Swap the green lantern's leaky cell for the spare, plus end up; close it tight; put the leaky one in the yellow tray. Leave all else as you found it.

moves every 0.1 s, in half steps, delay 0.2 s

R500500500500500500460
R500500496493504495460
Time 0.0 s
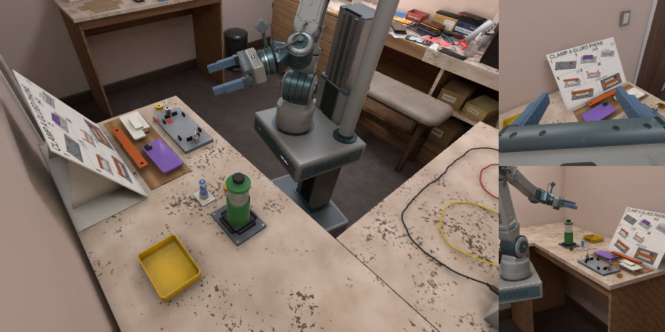C544 R477592426406526479479503598110e556540515

R499500492484508488460
R500502482469518478476
R500506470454528467500
R501510456443538459500
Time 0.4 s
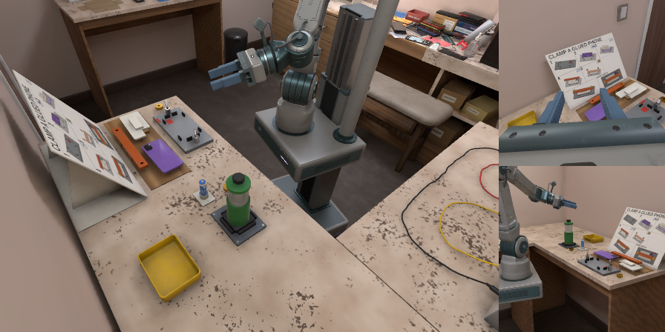C544 R477592425406530481483511598047e556540514

R504512447438544455500
R507514443438550455500
R509514439440554457500
R510516434443558461500
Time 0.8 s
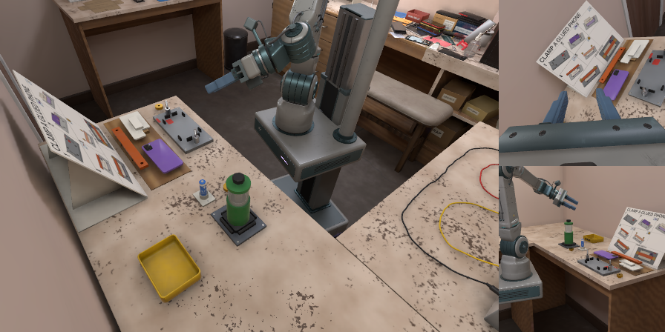C544 R478594416414550490518549585046e552538504

R512516432445560462500
R516518432447562462500
R516518432449566462500
R516518432453568463500
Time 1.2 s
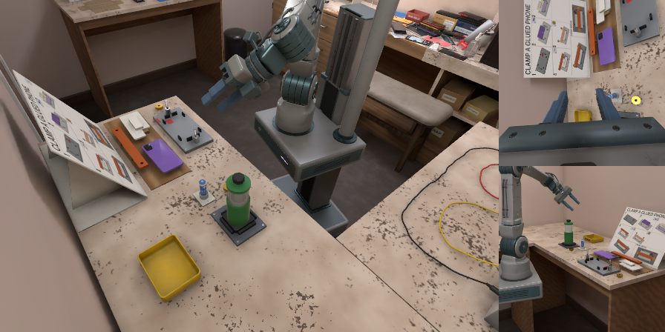C544 R480597402429570499563564544046e546537488

R518518431457570463500
R520518435461572462500
R521518437463574462500
R519518439467578464500
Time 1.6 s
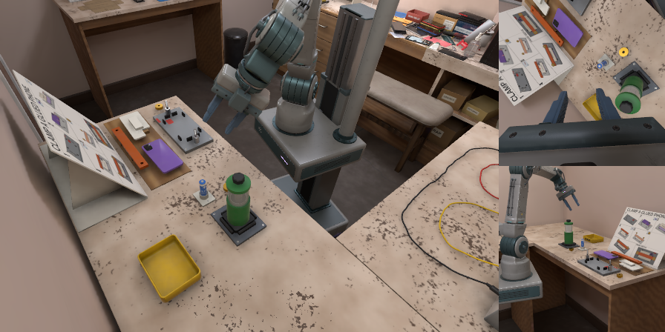C544 R484601388451587503586549487046e539540472

R521518443473578463500
R520516451477578460500
R519514457481576462500
R516510468488564467500
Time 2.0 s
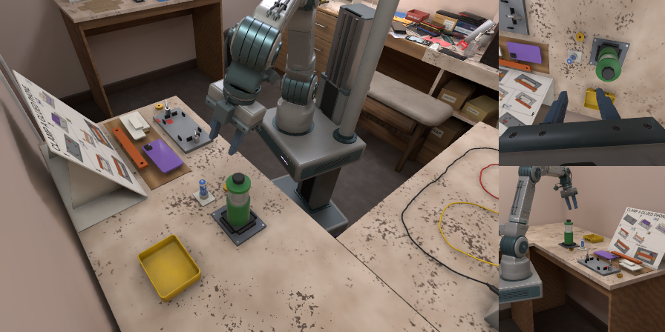C544 R489604376477597503573519434046e532545459

R513508478493544477500
R507504489496524486500
R502500498497510494500
hold
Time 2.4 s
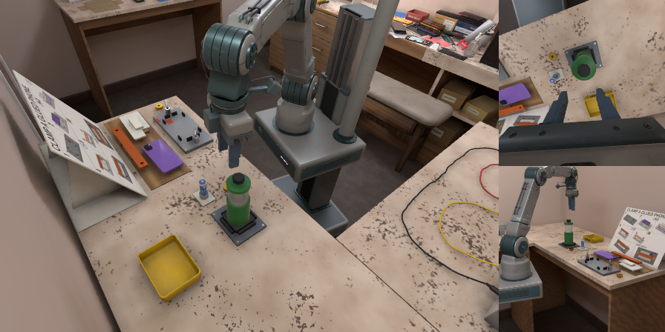C544 R492606370498600501543501410046e527550451

R500500500
hold
R502508502
R508520503
R515538506
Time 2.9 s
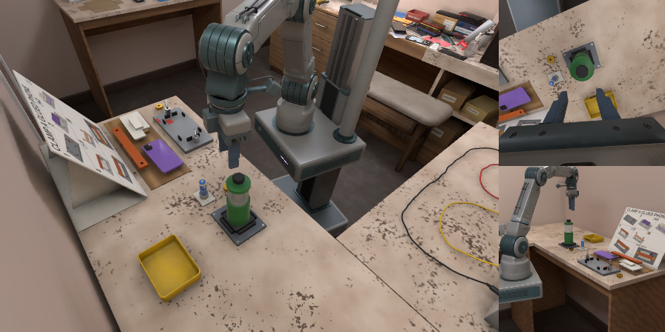C544 R492606370500600500541500409046e526550451

R523554507
R523564507
R519564506
R510554503
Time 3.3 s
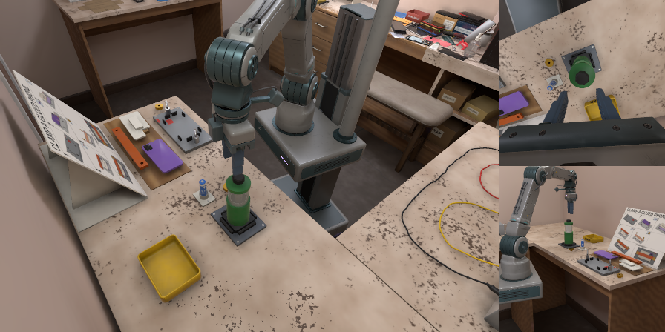C544 R494613371500600500541500409046e528549452

R504538502
R500522502
hold
hold
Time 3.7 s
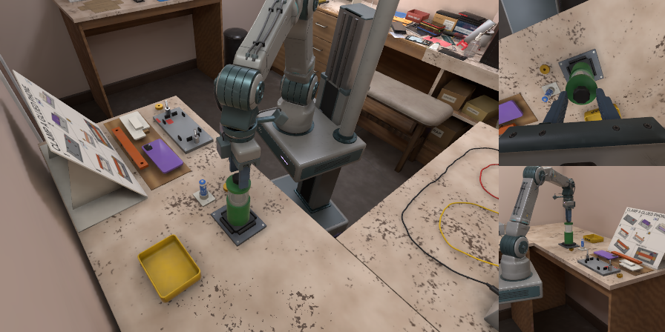C544 R497624371500600500541500409046e528549452

hold
R500498500500500500460
R500500500500500500460
R500500500500500500474
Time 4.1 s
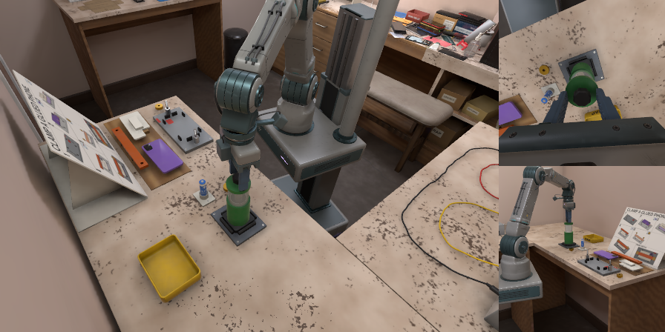C544 R497625372500600500541500409046e528549452

hold
R500500500500496500500
R500500500500474500500
R500500500500448500500
R500500500500418500500
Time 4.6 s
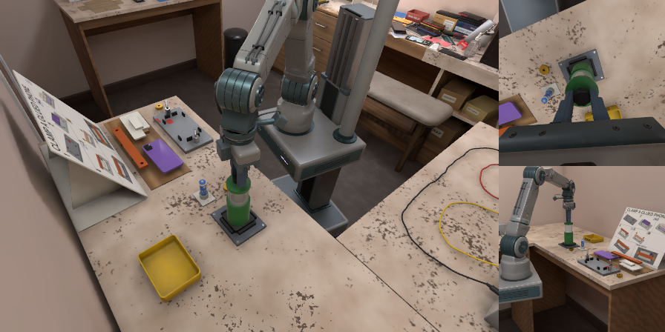C544 R497625372500600500542500409026e528549452

R500500500500398500500
R500500500500388500500e492500503
R500500500500386500500
R502500500500386500500
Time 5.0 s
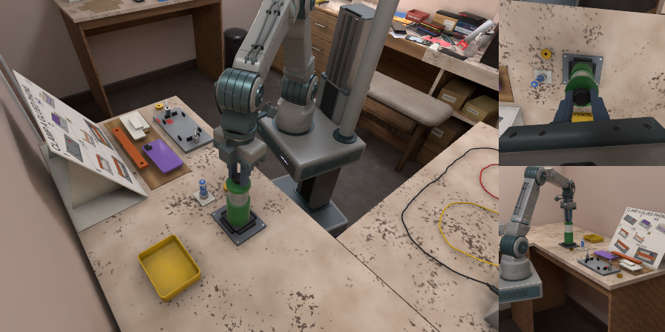C544 R497625372500600500581500441026e526549453

R500500500500386500500
R500500500500386500500
R500500500500386500500
R500500500500386500500
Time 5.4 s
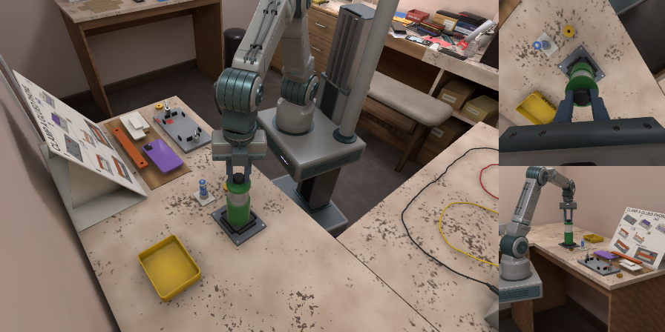C544 R497625372500600500598500517026e524549454

R500500502500386502500
R500500500500386502500
R500500500500386502500
R500500500500386500500
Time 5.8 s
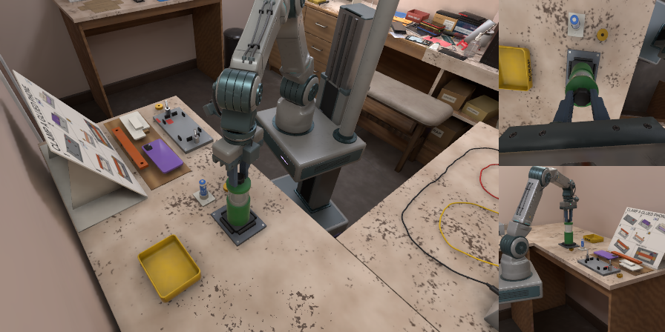C544 R497625372500600500556500583026e520550455

R500500500500386500500
R500500500500386500500
R500500500500396500500
R500500500500436500500
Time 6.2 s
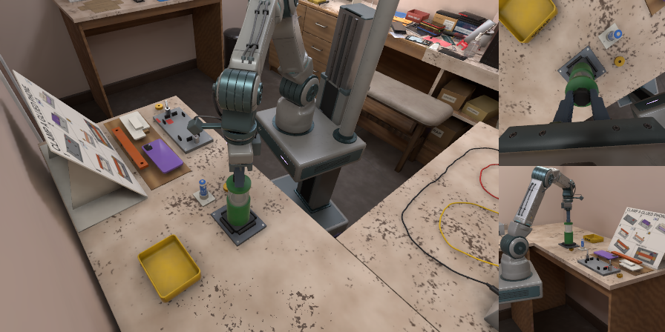C544 R497625372500600500479500598026e516550456

R500500500500476500500
hold
hold
R500500500500524500514
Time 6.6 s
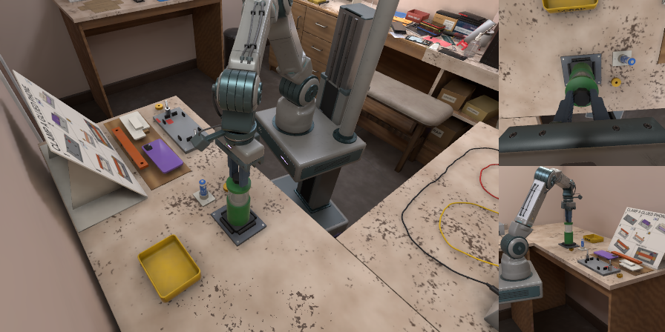C544 R497625372501600500436500577026e513551457

R500500500500550500500
R500500500498580502500
R500500502498600502500
R500500502500612500500
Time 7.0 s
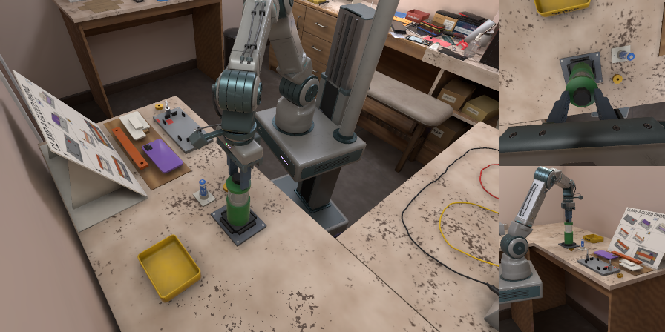C544 R497625371501600500449500586040e514551456

R500500500500616498500
R500498500500616500500
R500498500500614500500
R500500500500614500500
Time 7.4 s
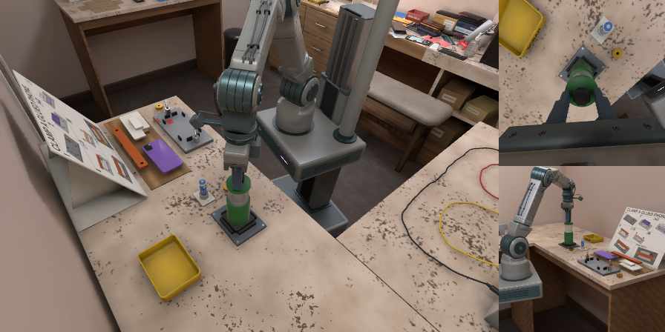C544 R497625371500600500521500598040e518550456

R500500500500614500500
R500500502500614500500
R500498502500614500500
R500500500500616500500
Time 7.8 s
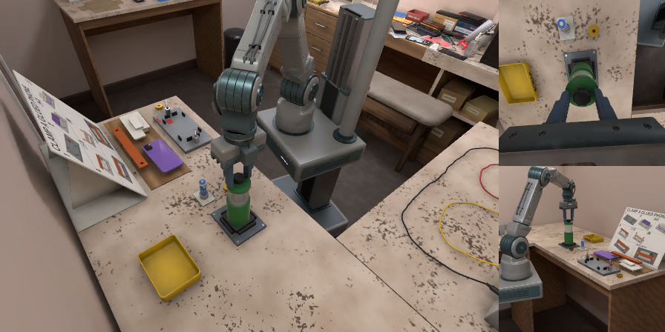C544 R497625371500600500585500552040e522549454

R500498500498616500500
R500500500498614500500
R500498500500614500500
R500500500500614498500
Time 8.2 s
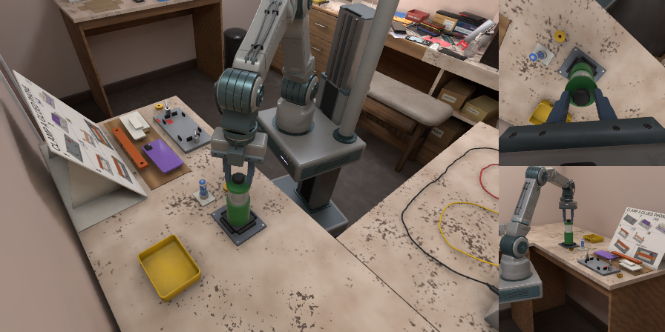C544 R497625372500600500597500474040e525549453

R500500500500616500500
R500500502500616500500
R500500500500614500500
R500500500498614500500
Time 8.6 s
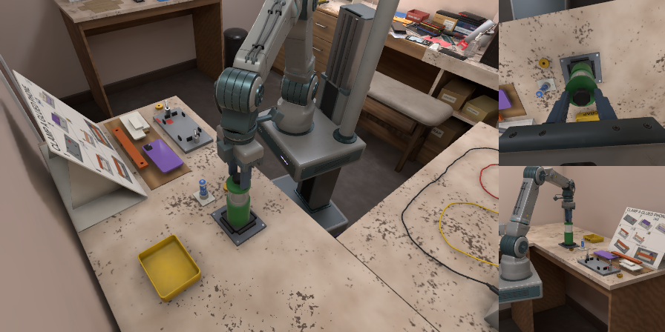C544 R497625372500600500548500412040e528549452

R500498500498614500500
R500498500500614500500
R500500500500616500500
R500500500500616500500
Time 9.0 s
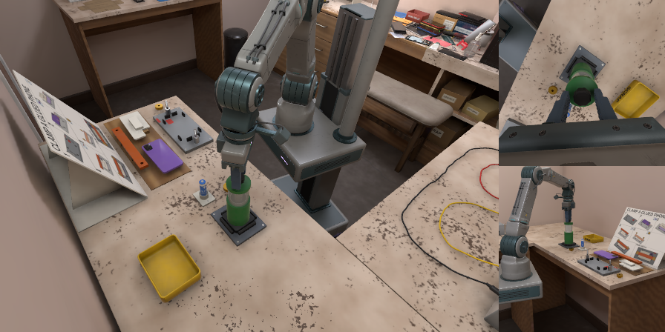C544 R497625372500600500470500405040e532549451

R500498502498614500500
R500500500498614500500
R500500500500608500500
R500500500500570500500
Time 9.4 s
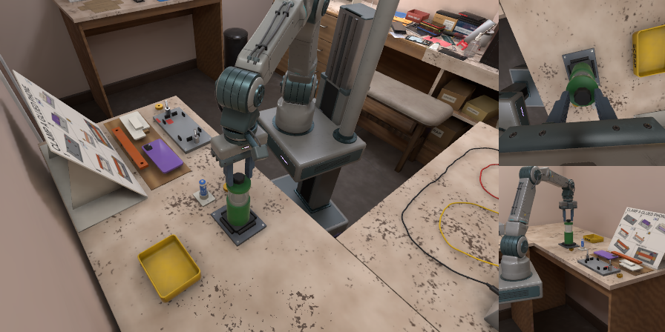C544 R497625372500600500410500456040e535549449

R498500500500528500500
hold
hold
R500500500500476500460
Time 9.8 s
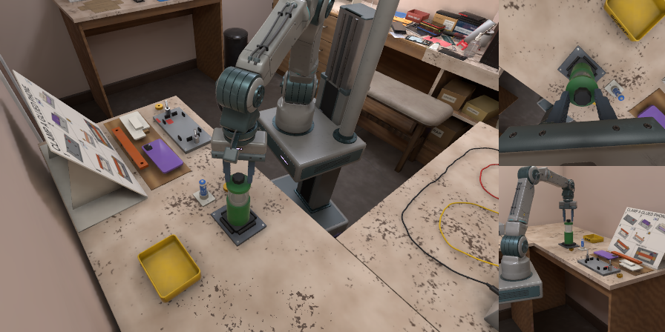C544 R497625372500600500400500506040e537549448

R500500500500450500500
R500498500500420500500
R500498500500400500500
R500498500500390500500
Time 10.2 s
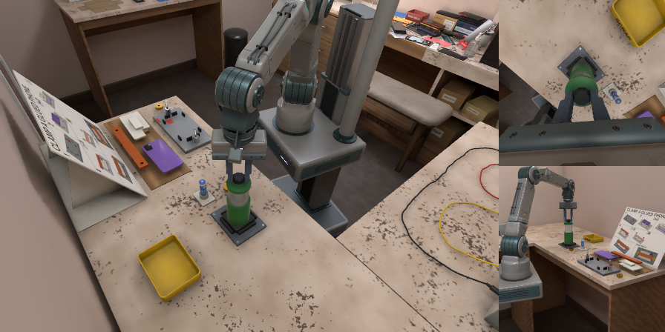C544 R497625372500600500400500490027e536549449

R500498502500388500500
R500498500500386500500
R500498500500386500500
R500498500500386500500
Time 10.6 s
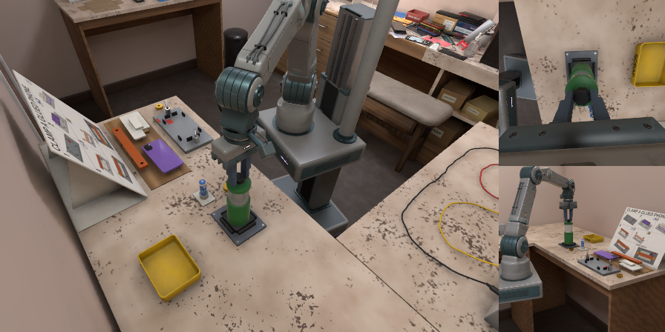C544 R497625372500600500433500426027e533549450

R500498500500388500500
R500498500500388500500
R500498500500388500500
R500498502500386500500e493500505
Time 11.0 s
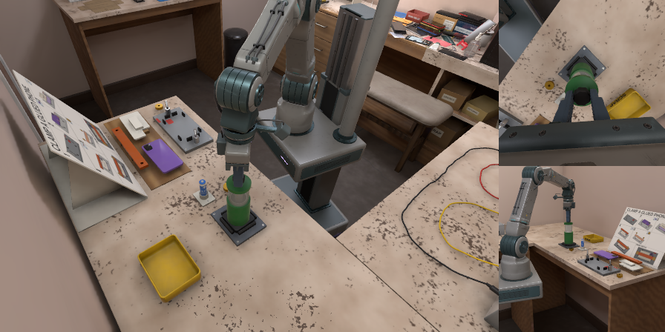C544 R497625372500600500506500400027e530549452

R500498502500386500500
R500498500500386500500
R500498500500388500500
R500498500500388500500
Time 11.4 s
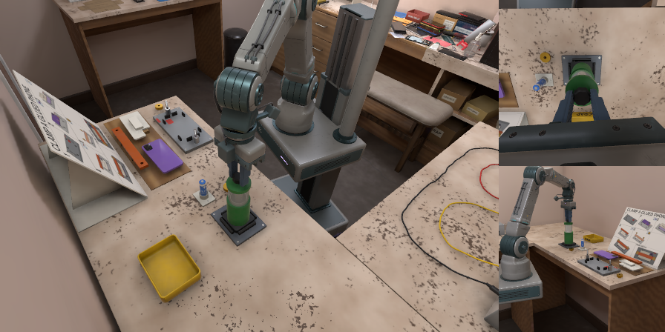C544 R497625372500600500576500435027e527549453

R500498500500388500500
R500498500500386500500
R500498500500386500500
R500498502500386500500
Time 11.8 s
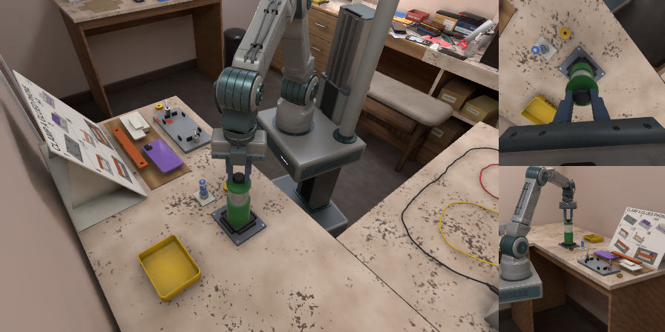C544 R497625372500600500600500508027e524549454

R500498502500388500500
R500498500500388500500
R500498500500388500500
R500498500500386500500
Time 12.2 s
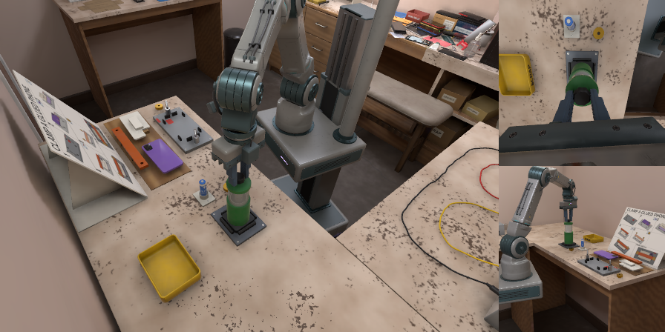C544 R497625372500600500564500577027e521550455

R500498502500386500500
R500498502500388500500
R500500500500388500500
R500500500500388500500
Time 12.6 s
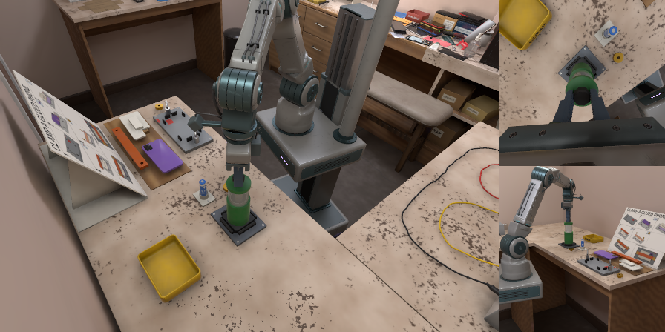C544 R497625372500600500489500599027e517550456

R500500500500394500500
R500500500500430500500
hold
hold
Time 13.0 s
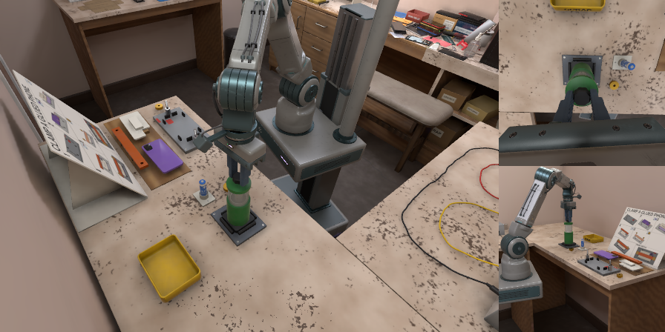C544 R497625372500600500423500564027e512552457

R500500500500500500500
R500500500500504500513
R500498500500524500500
R500498502500548500500
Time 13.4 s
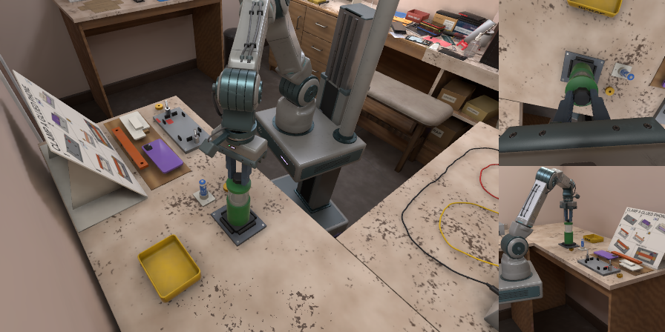C544 R497625372500600500416500554027e511552457

R500500502500578500500
R500500500500600500500
R500500500500610500500
R502498500498612500500
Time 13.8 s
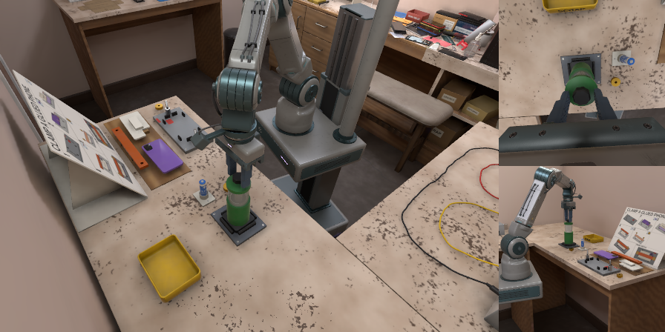C544 R497625372500600500444500583040e513551457

R500500500500612500500
R500500500500612500500
R500500500500612500500
R500498502500614500500
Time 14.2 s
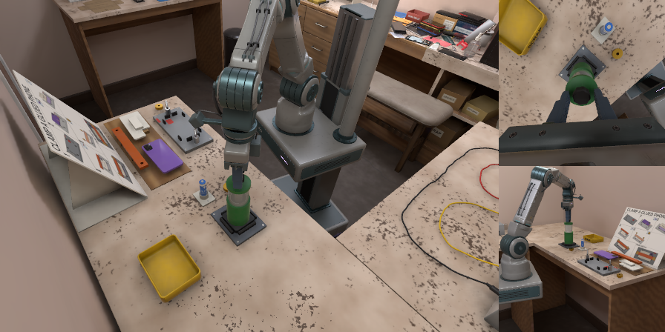C544 R497625372500600500519500598040e517550456

R500498502500614500500
R498500500500612500500
R500500500500612500500
R500500500500612500500
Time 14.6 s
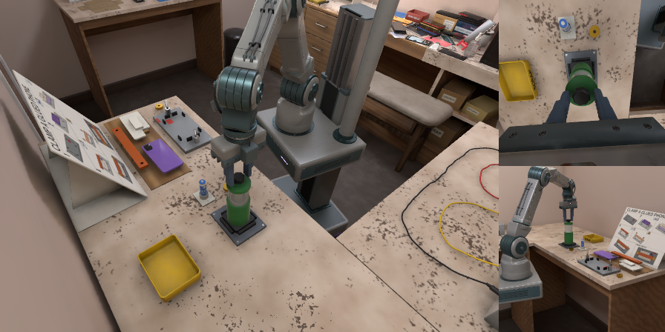C544 R497625372500600500583500555040e521549455

R500500500500614500500
R500500500500614500500
R500498500500612500500
R500498500500612500500
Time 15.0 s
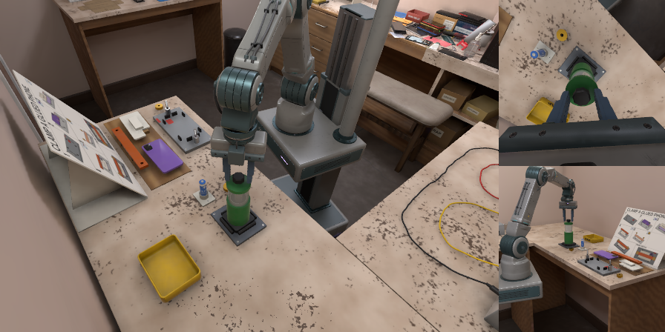C544 R497625372500600500598500479040e525549454

R500500500498612500500
R500500500498612500500
R500500500500612500500
R500500500500614498500
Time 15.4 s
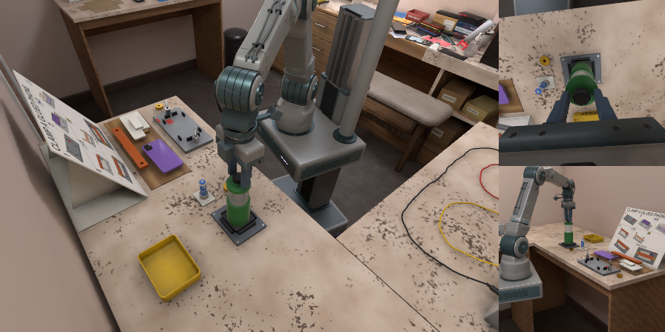C544 R497625372500600500554500416040e528549452

R500500500500614500500
R500500502500614500500
R500500502500612500500
R500500500498612500500
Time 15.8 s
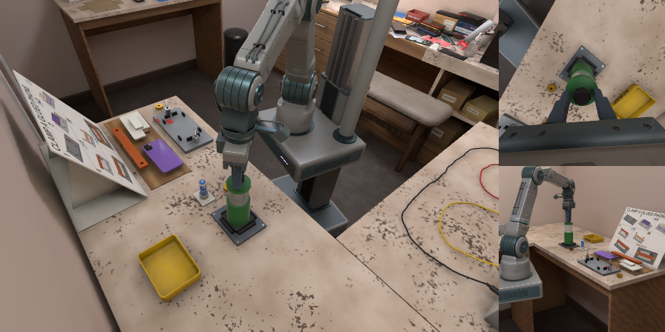C544 R497624372500600500477500403040e531549451

R500500500498612500500
R500500500500612500500
R500500500500612500500e521502489
R500500500500606500500
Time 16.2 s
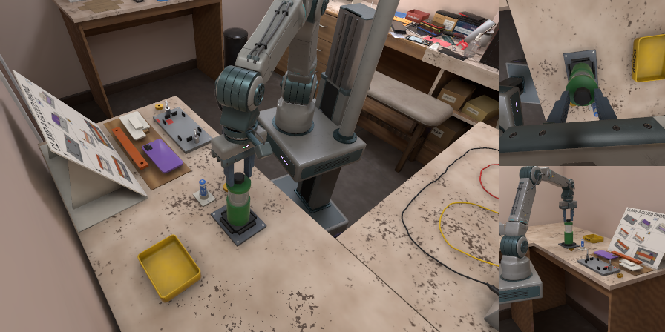C544 R497625372500600500415500448040e534549450

R500498502500570500500
hold
R500500500500504500500
hold
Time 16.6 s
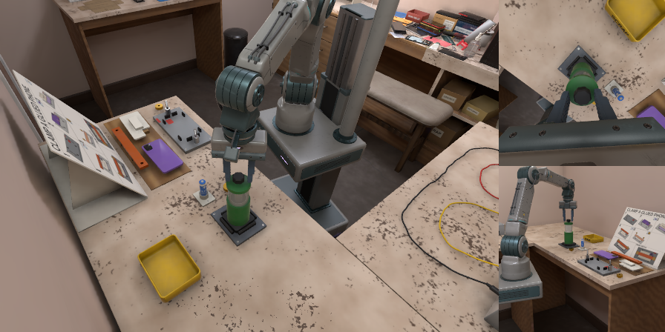C544 R497625372500600500400500506040e537549448

R500500500500496500460
R498500500500476500500
R500500500500452500500
R500500500500422500500
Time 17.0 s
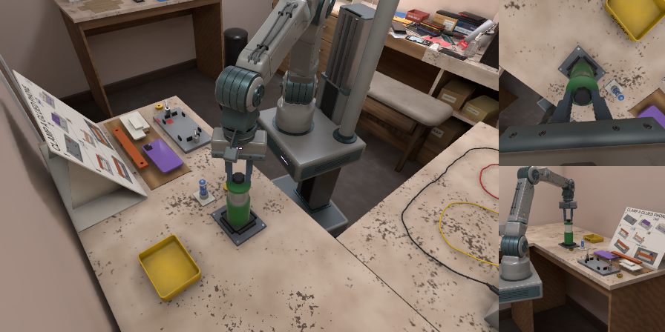C544 R497625372500600500400500504027e537549448

R500500500500400500500
R500500500500390500500
R500500500500388500500
R500498500500386500500
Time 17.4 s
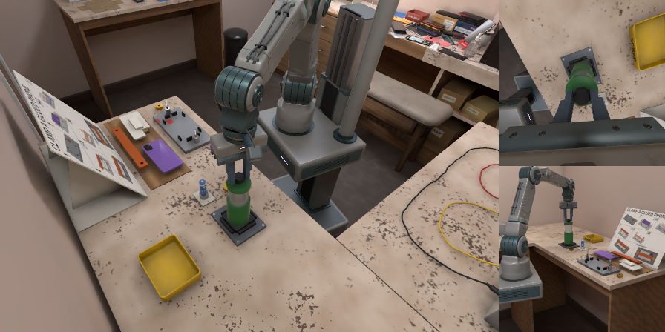C544 R497625372500600500414500449027e535549449

R500498500500386500500
R500498500500386500500
R500500500498388500500
R500500500500388500500
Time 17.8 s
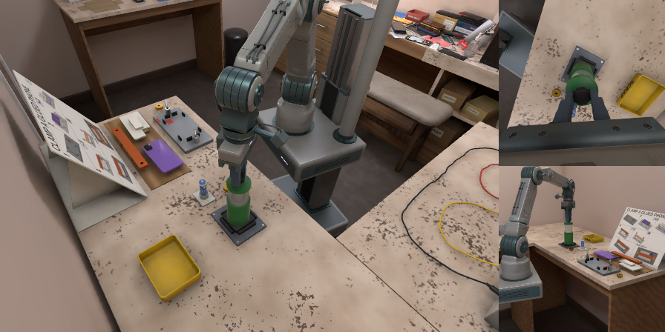C544 R497625372500600501477501403027e532549451

R500498500500388500500
R500498500500386500500
R500498500500386500500
R500498500500386500500
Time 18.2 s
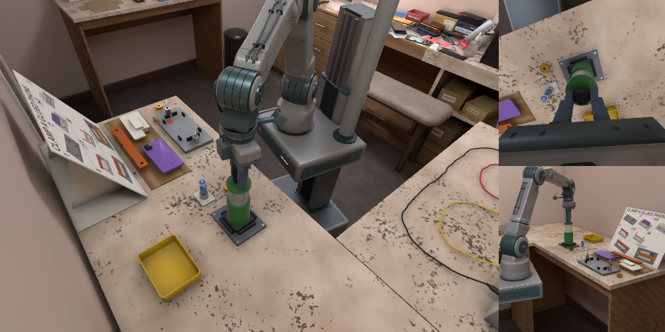C544 R497624372500600501553501415027e529549452

R500498500500388500500
R500498500500388500500
R500498500500388500500
R500498500500386500500
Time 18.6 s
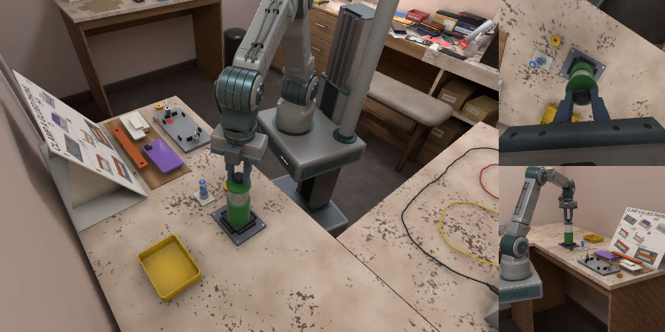C544 R497624372500600500598500478027e525549453

R500498502500386500500
R500498502500388500500
R500498502500388500500
R500498500500388500500
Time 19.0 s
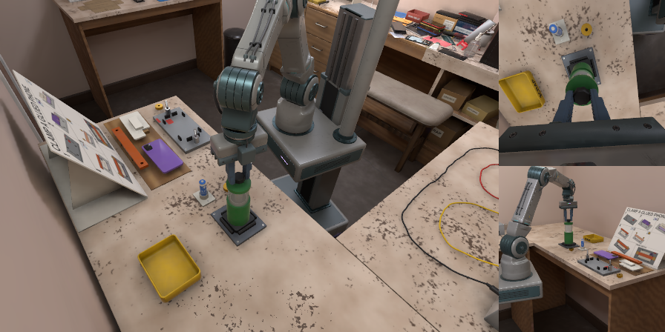C544 R497624372500600500584500555027e522549455

R500498500502386500500
R500498500502386500500
R500498502500386500500e488502503
R500500502500388500500
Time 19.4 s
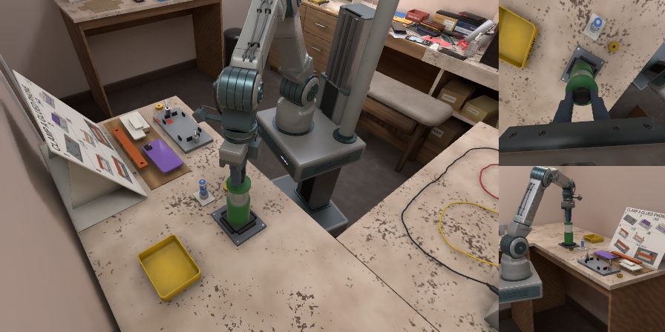C544 R497624371500600500519500598027e518550456

R500500502500388500500
R500500500500388500500
R500500500500394500500
R500498500500430500500
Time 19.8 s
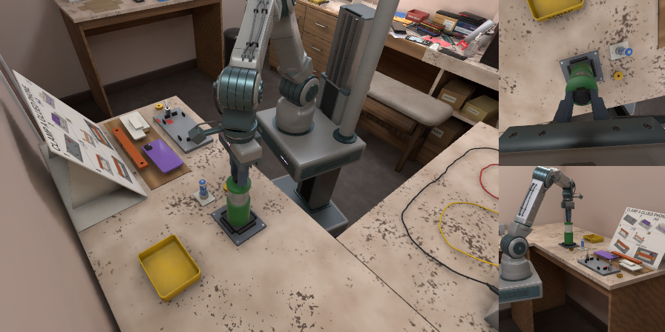C544 R497624372500600500444500583027e515551457

hold
hold
hold
hold
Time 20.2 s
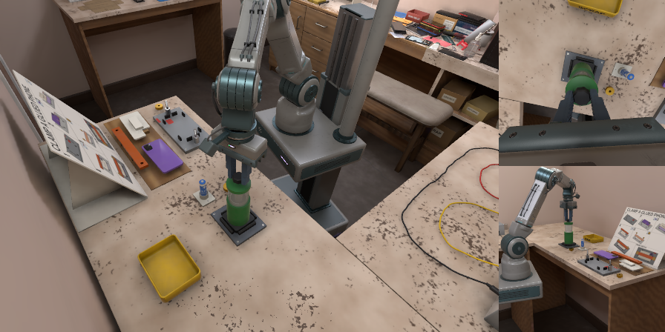C544 R497624372500600500416500553027e512552457

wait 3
R500498500500522500513
R500498500500550500500
R500498502500580502500
R500500502500600502500
